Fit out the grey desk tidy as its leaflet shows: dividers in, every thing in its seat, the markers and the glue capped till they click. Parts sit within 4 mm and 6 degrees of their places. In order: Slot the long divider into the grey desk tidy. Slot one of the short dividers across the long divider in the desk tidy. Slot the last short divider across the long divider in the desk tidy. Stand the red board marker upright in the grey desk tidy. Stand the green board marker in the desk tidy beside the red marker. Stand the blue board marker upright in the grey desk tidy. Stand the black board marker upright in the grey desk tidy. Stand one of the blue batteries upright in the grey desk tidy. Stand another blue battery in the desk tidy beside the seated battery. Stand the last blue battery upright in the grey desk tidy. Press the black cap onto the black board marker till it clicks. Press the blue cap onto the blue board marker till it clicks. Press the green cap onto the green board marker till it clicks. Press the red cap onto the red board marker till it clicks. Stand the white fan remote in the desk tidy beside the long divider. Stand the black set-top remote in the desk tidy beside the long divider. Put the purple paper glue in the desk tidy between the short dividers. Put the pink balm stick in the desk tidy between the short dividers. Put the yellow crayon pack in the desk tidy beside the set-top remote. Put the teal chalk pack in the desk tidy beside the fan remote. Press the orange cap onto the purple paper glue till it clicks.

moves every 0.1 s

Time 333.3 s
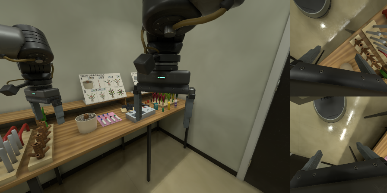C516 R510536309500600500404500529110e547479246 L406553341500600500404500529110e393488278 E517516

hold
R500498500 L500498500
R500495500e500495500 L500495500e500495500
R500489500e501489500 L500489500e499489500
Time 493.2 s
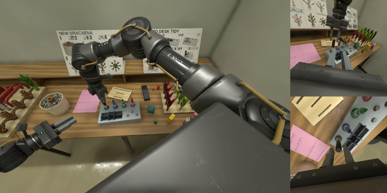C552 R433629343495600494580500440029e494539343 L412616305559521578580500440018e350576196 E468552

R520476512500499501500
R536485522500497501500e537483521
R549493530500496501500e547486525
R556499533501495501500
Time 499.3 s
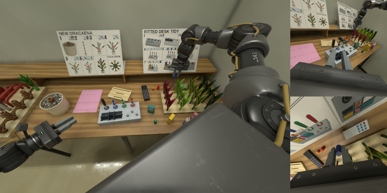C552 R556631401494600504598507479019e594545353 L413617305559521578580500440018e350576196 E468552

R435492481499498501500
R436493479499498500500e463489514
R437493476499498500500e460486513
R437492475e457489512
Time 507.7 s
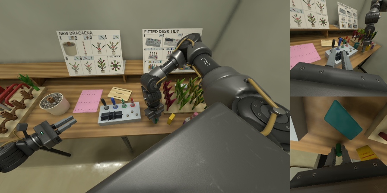C552 R516657320514597479582500557018e550558363 L413616305559521578580500440018e350576196 E468552

R487451506e496459501
R477446511499499500500e489454498
R465450516
R457456521
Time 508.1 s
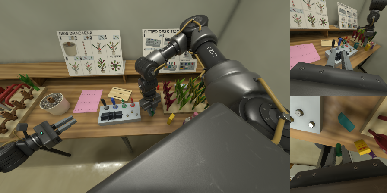C552 R507637325514597478582501558018e546542363 L412616305559521578580500440018e350576196 E468552

R452461524499499500500
R449465525500498500500
R447468526500498500500e459471487
R446470526501498500500e455466482
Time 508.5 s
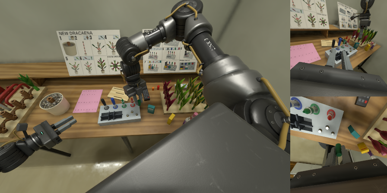C552 R487622334515596478581501559018e533530359 L412616305559521578580500440018e350576196 E468552

R448474526e454472480
R451482524501498500500e455484480
R459497520
R470515515501499500500
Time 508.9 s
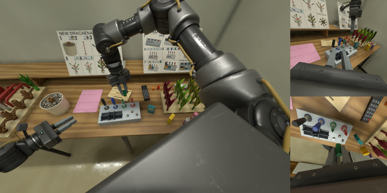C552 R468615344516596479579501561018e514523351 L413616305559521578580500440018e350576196 E468552

R482527510
R491530505
R498522502
R500511500
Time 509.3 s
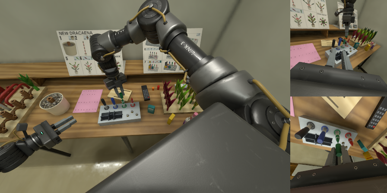C552 R463624346516597479579500561018e508530350 L413616305559521578580500440018e350576196 E468552

hold
hold
R500502500
R499505501
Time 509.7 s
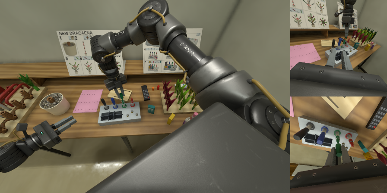C552 R462626346516597480579500561018e507531350 L413616305559521578580500440018e350576196 E468552

R500509501
R500512500
R500514500
R500513500
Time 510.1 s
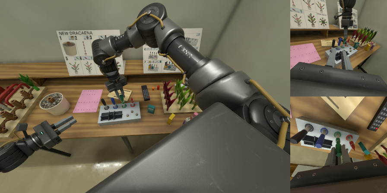C552 R462629346516597479579500561018e506534350 L413616305559521578580500440018e350576196 E468552

R500512500
R500511500
R500510500
R500509500
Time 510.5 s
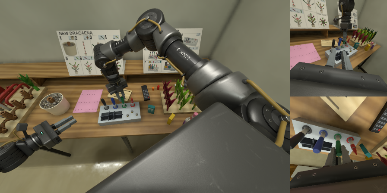C552 R462634347516597479579500561018e506537351 L413616305559521578580500440018e350576196 E468552

R500510500
R500512500
R501513500
hold
hold
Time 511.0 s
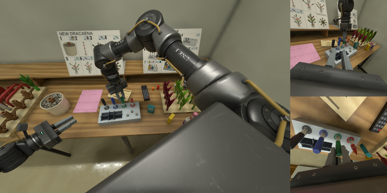C552 R462635347516597480579500561018e505538351 L412616305559521578580500440018e350576197 E468552

R501506500
R501501500
R500500501
R500500500500500500511
